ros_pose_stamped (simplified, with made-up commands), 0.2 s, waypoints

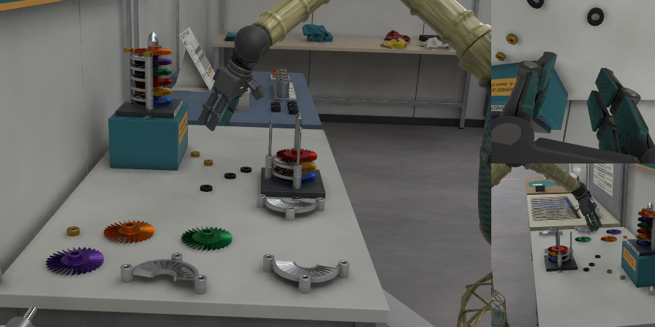R 827 -236 197, 41 -23 -88, 46 89 -2, 49. Base. Camera 637 1351 579, 6 -95 -30, -100 -8 3
pose: {position: {x: 0.8268, y: -0.2361, z: 0.1973}, orientation: {x: 0.230, y: 0.943, z: -0.065, w: 0.232}}
gripper: {position: 0.0494}
base: {forward: 0.0000, left: 0.0000, turn_left: 0.000}

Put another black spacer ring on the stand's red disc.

pose: {position: {x: 0.8515, y: -0.2294, z: 0.1515}, orientation: {x: 0.226, y: 0.945, z: -0.060, w: 0.228}}
